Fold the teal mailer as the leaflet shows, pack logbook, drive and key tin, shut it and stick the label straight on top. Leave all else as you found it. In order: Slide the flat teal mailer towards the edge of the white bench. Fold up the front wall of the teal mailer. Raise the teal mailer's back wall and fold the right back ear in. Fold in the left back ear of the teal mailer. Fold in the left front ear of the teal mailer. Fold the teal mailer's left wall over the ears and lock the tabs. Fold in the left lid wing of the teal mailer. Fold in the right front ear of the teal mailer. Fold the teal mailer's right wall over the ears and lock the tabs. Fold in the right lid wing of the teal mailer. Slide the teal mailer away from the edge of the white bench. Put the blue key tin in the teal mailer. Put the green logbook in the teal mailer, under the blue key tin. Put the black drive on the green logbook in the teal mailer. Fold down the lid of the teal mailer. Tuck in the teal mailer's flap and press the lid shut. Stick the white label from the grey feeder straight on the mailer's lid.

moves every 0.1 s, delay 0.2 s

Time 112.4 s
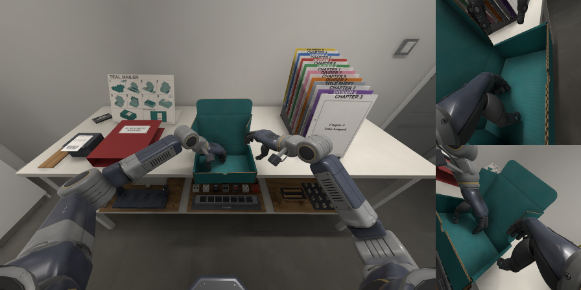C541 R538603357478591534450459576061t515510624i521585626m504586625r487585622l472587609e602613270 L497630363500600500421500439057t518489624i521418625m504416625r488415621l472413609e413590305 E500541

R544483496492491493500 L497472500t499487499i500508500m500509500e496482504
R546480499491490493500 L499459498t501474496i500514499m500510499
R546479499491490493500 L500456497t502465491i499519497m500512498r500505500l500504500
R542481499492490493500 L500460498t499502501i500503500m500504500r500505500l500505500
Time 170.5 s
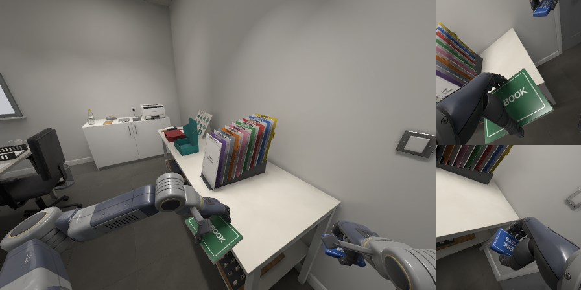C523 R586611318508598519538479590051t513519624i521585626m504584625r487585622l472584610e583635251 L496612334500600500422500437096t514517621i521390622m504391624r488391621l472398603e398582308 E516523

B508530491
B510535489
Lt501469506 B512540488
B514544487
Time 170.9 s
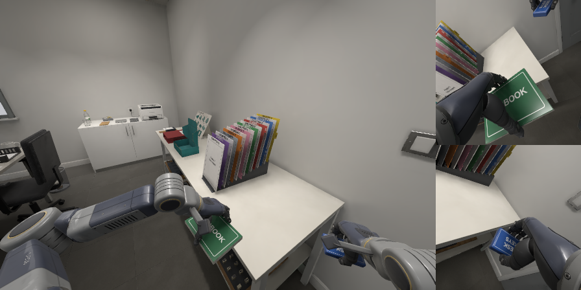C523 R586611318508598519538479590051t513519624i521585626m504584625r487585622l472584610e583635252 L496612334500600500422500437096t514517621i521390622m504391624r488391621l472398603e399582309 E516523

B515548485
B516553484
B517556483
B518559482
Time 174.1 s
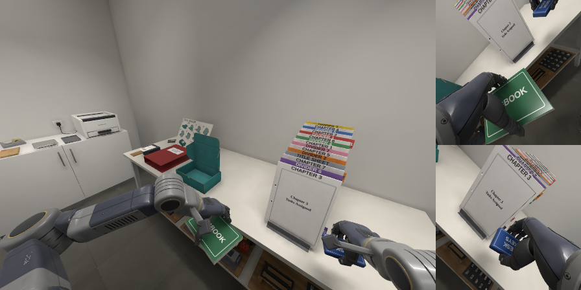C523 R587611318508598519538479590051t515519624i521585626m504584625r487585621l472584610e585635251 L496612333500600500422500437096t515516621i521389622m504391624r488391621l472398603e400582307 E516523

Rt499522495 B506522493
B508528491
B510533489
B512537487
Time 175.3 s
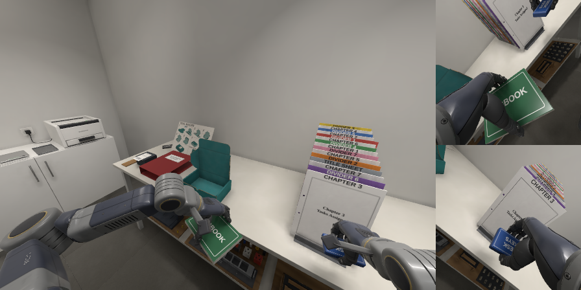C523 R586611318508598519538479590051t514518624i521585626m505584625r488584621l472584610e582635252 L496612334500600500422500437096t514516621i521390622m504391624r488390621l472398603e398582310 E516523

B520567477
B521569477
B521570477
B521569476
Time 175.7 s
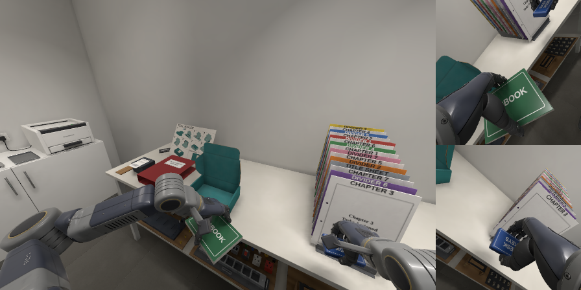C523 R587611318508598519538479590051t514518624i521585626m505584625r488584621l472584610e582635252 L496612333500600500422500437096t514516621i521390622m504391624r488390621l472398603e398582310 E516523

Lt500468506 B521568476
B521568477
B521567478
B520565478
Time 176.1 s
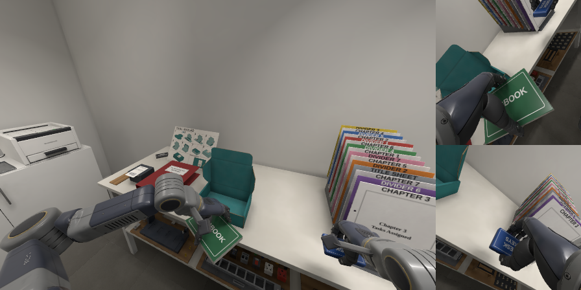C523 R587611318508598519538479590051t514518624i521585626m505584625r488584621l472584610e582635252 L496612333500600500422500437096t514516621i521390622m504391624r488390621l472398603e398582310 E516523

B519562479
B518559480
B517556481
B515552482
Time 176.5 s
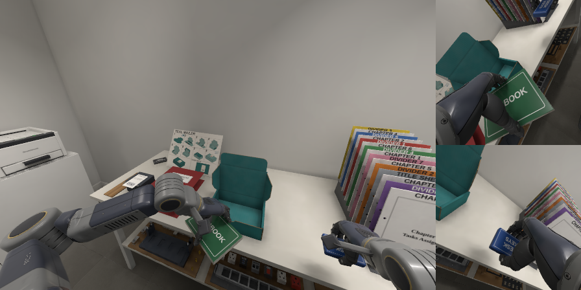C523 R587611318508598519538479590051t514518624i521585626m505584625r488584621l472584610e583635252 L496612333500600500422500437096t514517621i521390622m504391624r488390621l472398603e398582309 E516523

B514548483
B513544485
B512540487
B510534489
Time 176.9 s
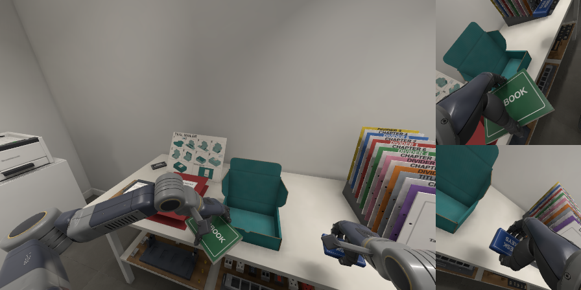C523 R587611318508598519538479590051t514518624i521585626m505584625r488584621l472584610e583635252 L496612333500600500422500437096t514517621i521390622m504391624r488390621l472398603e399582309 E516523

Lt501468506i499516505r500503501 B509529490
B507523492
B505518494
Rt497523495i501497501r500496500 B503512496
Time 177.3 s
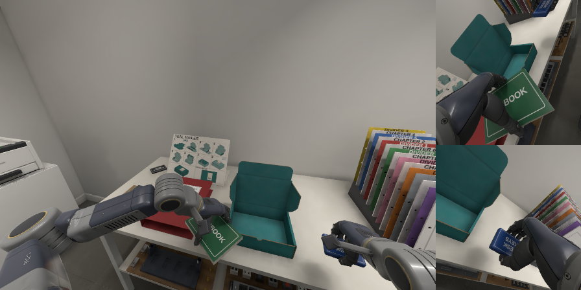C523 R587611318508598519538479590051t514518624i521585626m505584625r488584621l472584610e584635251 L496612333500600500422500437096t515516621i521389622m504391624r488390621l472398603e400582308 E516523

hold
hold
hold
hold
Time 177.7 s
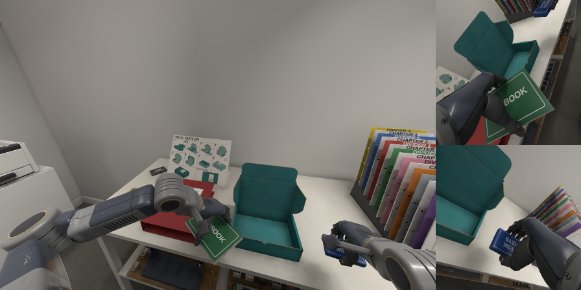C523 R587611318508598519538479590051t513518624i522584627m505584625r488585621l472584610e586635250 L496612333500600500422500437096t515516622i521389622m504391624r488390621l472398603e401582307 E516523

hold
Rt500523495
E490511
E467534
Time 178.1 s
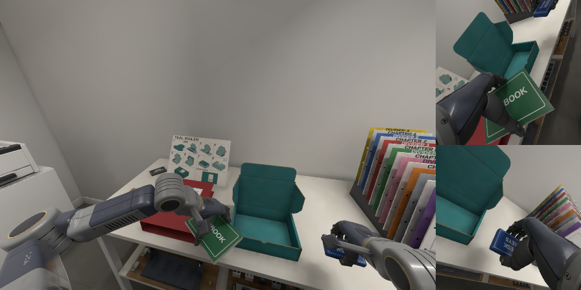C523 R586611318508598519538479590051t512518624i522584627m505584625r488585621l472584610e585635251 L496612333500600500422500437096t515516622i521389622m504391624r488390621l472398603e400582307 E516523

Lt499468506 E439562
E423577
Rt501523494i499497499r499496500 E429572
E454547
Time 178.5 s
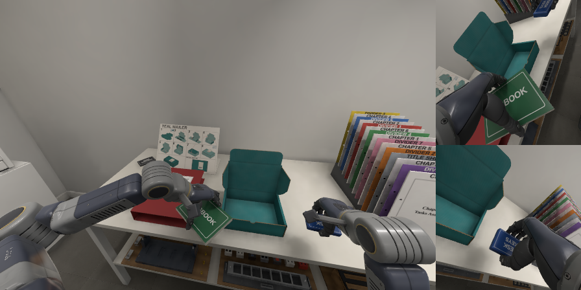C532 R571608331505598520523479595051t512518624i522584627m505584625r488585621l472584610e580631265 L479608332500600500433500426096t515516622i521389622m504391624r488390621l472398603e389579291 E507532

hold
hold
hold
hold
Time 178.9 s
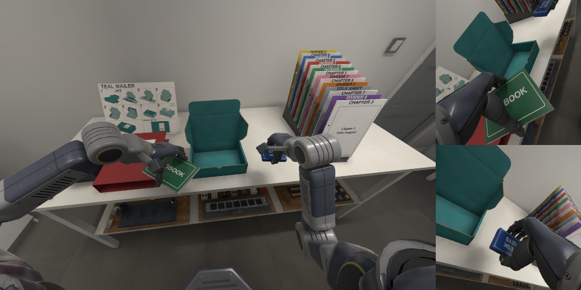C544 R549603345501598521504479598051t514518624i521585626m505584625r487585621l472584610e571627281 L459604327500600500449500414096t515516622i521389622m504390624r488390621l472398603e379574269 E496544

hold
Lt498468505i500517505r501504501
hold
Re514495500
Re527490499
Re531487499
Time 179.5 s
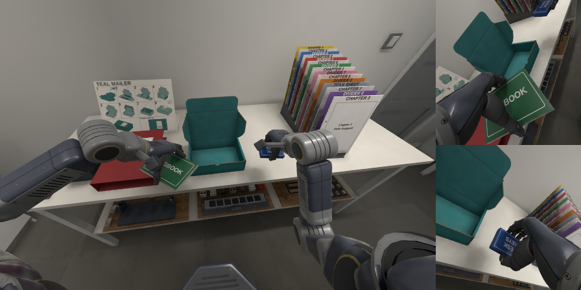C544 R549603345501598521503479598051t514518624i521585626m505584625r487585621l472584610e574626281 L459604327500600500449500414096t515516621i521389622m504391624r488390620l472398603e379574269 E495544

Re531485499
Re532483499
Re532480498
Re532477498
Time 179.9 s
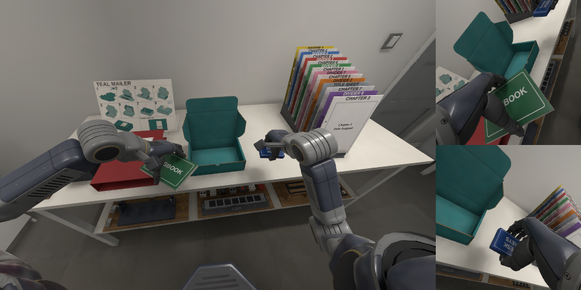C544 R549603345501598521503479598051t514518624i521585626m505584625r487585621l472584610e587619281 L459604327500600500449500414096t514516621i521389622m504390624r488390620l472398603e378574269 E495544

Re532473498
Re526477498
hold
hold
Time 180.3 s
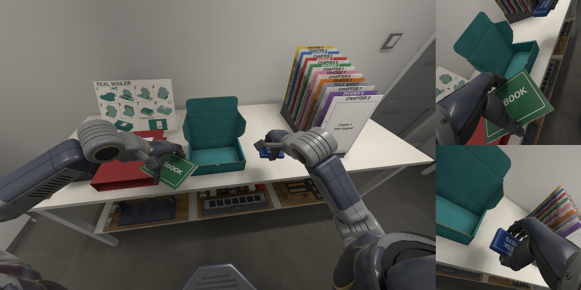C544 R549603345501598521503479598051t514518624i521585626m505584625r487585621l472584610e600609280 L459604327500600500449500414096t514516621i521389622m504390624r488390620l472398603e378574269 E495544

R501499498500498500500 L503499501500499500500
R507500492499488500500 L517504509500493500500
R514501486499478500500 L531509518501486500500t500468506r500503501
R517502483499473500500e511509460 L539510523501483500500
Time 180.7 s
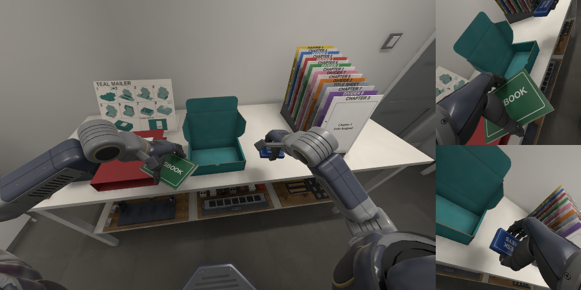C544 R549603344500598520500480598051t514518624i521585626m505584625r487585621l472584610e602610276 L460604328500600500451500413096t514516621i521389622m504391624r488390620l472398603e381574273 E495544

R517502483499472500500e509506464 L540510523501483500500
R516501483499472500500 L539510523501483500500
R514501484499473500500 L538510523501482500500
R508500490499483500500 L538510523501482500500e549497536
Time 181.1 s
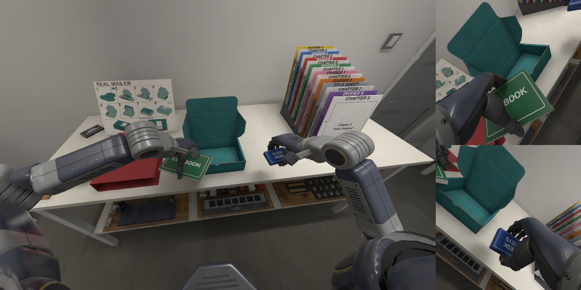C544 R556605337493598517461482590051t514518624i521585626m505584625r487585621l472584610e605613261 L476610338500600500474500403096t514516621i521390622m504391624r488390620l472398603e396572293 E495544

L538510523501483500500e553497531
L538510523501483500500e552501525
R499499498500500500500 L535510521501484500500e550503519
L521506512500490500500t501468506e531501510
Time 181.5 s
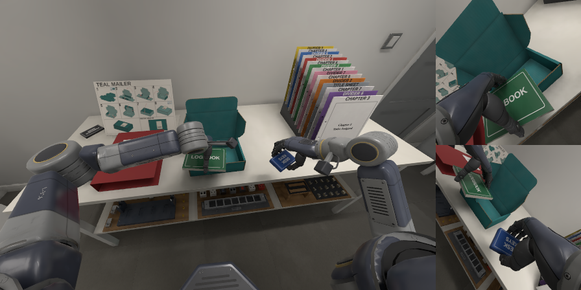C544 R559605334490598514444482581051t514518624i521585626m505584625r487585621l472584610e606613258 L493615349500600501501501400096t514516621i521389622m504391624r488390620l472398603e419571307 E495544

hold
hold
L498498498
hold
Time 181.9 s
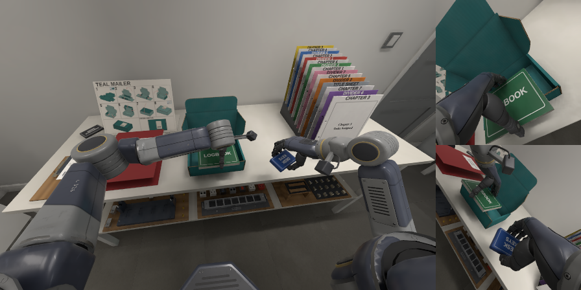C544 R559605334490598514444482581051t514518624i521585626m505584625r487585621l472584610e606613258 L501617354499600501513501401096t515516622i521389622m504391624r488390620l472398603e427571310 E495544

L500499499501500500500
L498501508
L493505525
Rt500523495m500485497r501495500 L492510533
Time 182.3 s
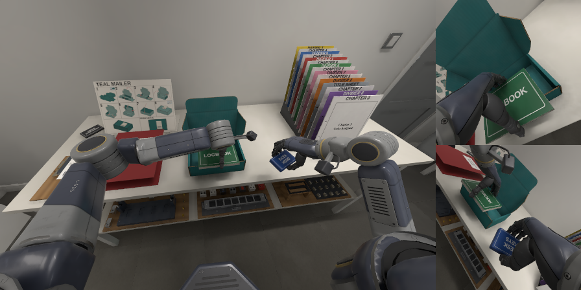C544 R559605334490598514444482581051t514518624i521585626m505584625r487585621l472584610e606613258 L501617354500600502513502401096t515516621i521389622m504391624r488390620l472398603e427571310 E495544

L494515529e503505500
L497522518e504508500
L498529507e504514499
L498532501e502515498
